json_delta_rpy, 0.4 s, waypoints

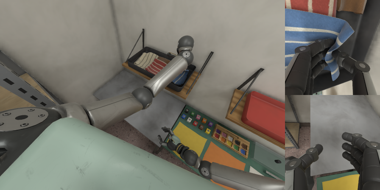R 367 -26 141, 43 73 -53, 90 -35 26, 39, tips 0 -29 145, 23 28 147, 0 28 147, -23 28 146. L 748 7 427, 37 -7 -93, 90 -23 37, 1, tips 0 7 143, 23 -6 145, 0 -12 147, -23 -6 145. Base. Head 23 54. Camera 122 26 913, 53 23 -81, 39 -92 0

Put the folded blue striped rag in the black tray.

{"right": {"position": {"x": 0.2, "y": 0.0, "z": -0.1}, "thumb": {"thumb_x": 0.0, "thumb_y": -0.5, "thumb_z": 0.0}, "index": {"index_x": 0.0, "index_y": 0.1, "index_z": 0.2}, "middle": {"middle_x": 0.0, "middle_y": 0.1, "middle_z": -0.1}, "ring": {"ring_x": 0.0, "ring_y": -0.4, "ring_z": 0.6}}, "left": {"position": {"x": 5.6, "y": -1.2, "z": 2.1}, "grip": 0.13, "thumb": {"thumb_x": 0.0, "thumb_y": 14.0, "thumb_z": 2.0}, "index": {"index_x": 0.0, "index_y": -14.2, "index_z": 1.2}, "middle": {"middle_x": 0.0, "middle_y": -9.0, "middle_z": -1.0}, "ring": {"ring_x": 0.0, "ring_y": -14.1, "ring_z": 1.0}}, "base": {"forward": -0.1, "left": 0.1, "turn_left": 0.0}, "head": {"pan": -0.1, "tilt": -0.1}}
